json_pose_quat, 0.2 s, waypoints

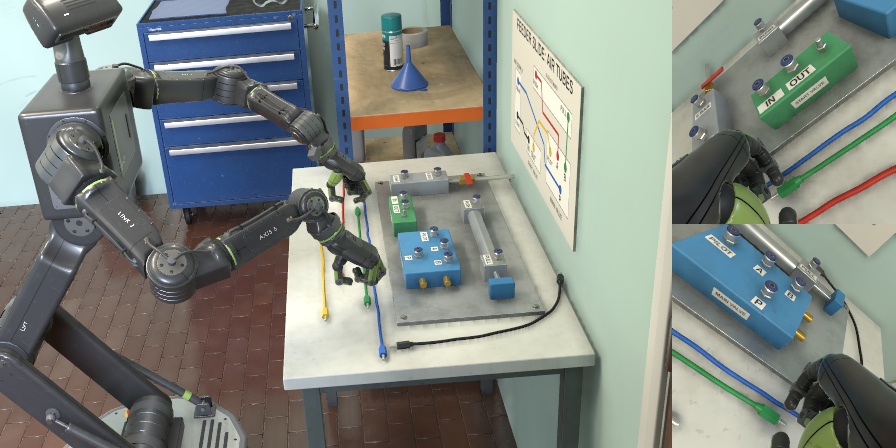R 582 -245 863, -9 0 -100, 100 -2 -9, 12, tips 17 28 106, 18 65 107, 6 43 73, -10 40 65, -21 39 59. L 579 173 853, -9 0 -100, -100 1 9, 11, tips 17 -28 106, 17 -65 108, 6 -44 74, -10 -40 66, -21 -39 60. Base. Camera 563 -1787 1802, -1 89 -46, 100 -3 -8
{"right": {"position": [0.582, -0.245, 0.863], "rotation": [0.034, -0.712, -0.700, 0.031], "gripper": 0.012, "thumb": [0.017, 0.028, 0.106], "index": [0.018, 0.065, 0.107], "middle": [0.006, 0.043, 0.073], "ring": [-0.010, 0.040, 0.065], "little": [-0.021, 0.039, 0.059]}, "left": {"position": [0.579, 0.173, 0.853], "rotation": [0.034, 0.704, -0.709, -0.032], "gripper": 0.011, "thumb": [0.017, -0.028, 0.106], "index": [0.017, -0.065, 0.108], "middle": [0.006, -0.044, 0.074], "ring": [-0.010, -0.040, 0.066], "little": [-0.021, -0.039, 0.060]}, "base": [0.000, 0.000, 0.000]}

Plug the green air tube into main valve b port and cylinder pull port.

{"right": {"position": [0.582, -0.246, 0.861], "rotation": [0.034, -0.713, -0.699, 0.030], "thumb": [0.017, 0.027, 0.107], "index": [0.018, 0.065, 0.108], "middle": [0.006, 0.044, 0.074], "ring": [-0.010, 0.041, 0.066], "little": [-0.021, 0.039, 0.060]}, "left": {"position": [0.580, 0.174, 0.852], "rotation": [0.034, 0.704, -0.709, -0.031], "index": [0.017, -0.066, 0.108]}}
